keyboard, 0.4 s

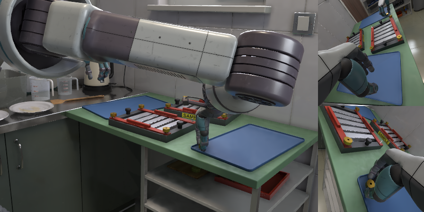R 167 451 1129, 0 100 0, 1 0 100, 26, tips 21 34 153, 30 82 154, 5 81 154. L -304 313 1631, 0 100 0, -94 0 35, 35, tips 21 -30 154, 30 -85 154, 5 -86 154. Base. Camera 477, 1 27 96, 100 -2 0

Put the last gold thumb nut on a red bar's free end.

R> x21 thumb 0 2 -1 index 0 -3 -1 middle 0 -2 -1 L> x1
